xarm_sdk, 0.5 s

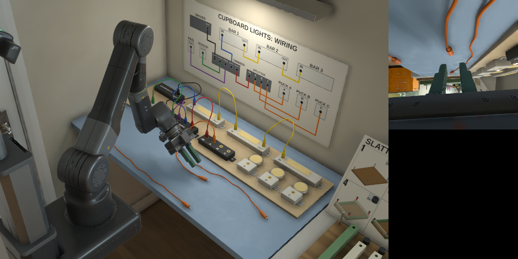R 488 -62 61, 8 -76 -65, 99 10 0, 21. Camera -469 -955 1233, 57 54 -61, 69 -72 1
arm.set_servo_cartesian([487.8, -62.2, 61.0, -179.8, 49.7, 96.1])
arm.set_gripper_position(160)

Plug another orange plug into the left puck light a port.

arm.set_servo_cartesian([476.4, -61.4, 55.7, -179.7, 55.9, 101.2])
